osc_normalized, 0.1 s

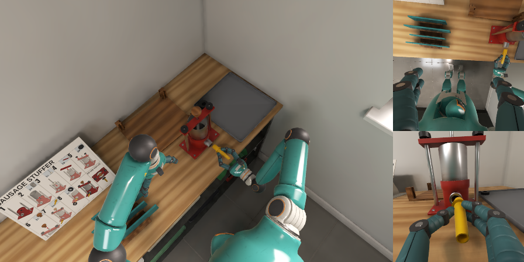R 436 -358 858, 100 -4 0, -4 -100 -1, 10, tips 0 -14 145, 12 13 146, -12 13 146. L 438 -30 1228, 0 0 -100, 0 -100 0, 126, tips 0 75 145, 12 -74 147, -12 -74 147. Base. Camera 121 50 2076, 36 -30 -88, -72 -69 -6

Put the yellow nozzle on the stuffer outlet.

[0.040, 0.005, 0.001, 0.000, 0.000, 0.000, 1.00, 0.000, 0.000, 0.000, 0.000, 0.000, 0.000, 0.000, 0.000, 0.000, 0.000, 0.000, 0.000, 0.000, 0.000, 0.000, -1.00, 0.000, 0.000, 0.000, 0.000, 0.000, 0.000, 0.000, 0.000, 0.000, 0.000, 0.000, 0.000]
